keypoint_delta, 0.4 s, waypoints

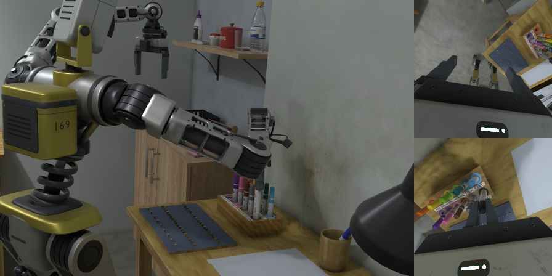R 189 491 1482, 8 100 1, 13 0 -99, 14. L -184 200 1764, 0 100 0, 81 0 -58, 110. Base. Camera 1400, 1 23 97, 100 -6 0

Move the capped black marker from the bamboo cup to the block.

R500530500502500487498500513 L499499500 B500500500
